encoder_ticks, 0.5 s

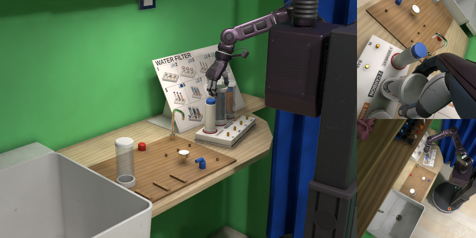R joints 106 61 -124 98 108 -54 -53, 469 -275 172, 2 -32 -95, 19 93 -31, 52, tips 13 5 104, 20 69 105, 5 70 105, -8 34 52, -17 33 48. Torso joints 720. Base. Camera -451 1211 733, 56 -75 -36, -80 -60 0
3252,2744,640,3160,3278,1437,1441,52,13,5,104,20,69,105,5,70,105,-8,34,52,-17,33,48,720,0,0,2048

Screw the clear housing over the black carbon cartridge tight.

3263,2760,637,3267,2926,1417,2412,37,14,23,103,19,59,104,5,57,103,-8,34,49,-17,33,45,719,0,0,2048
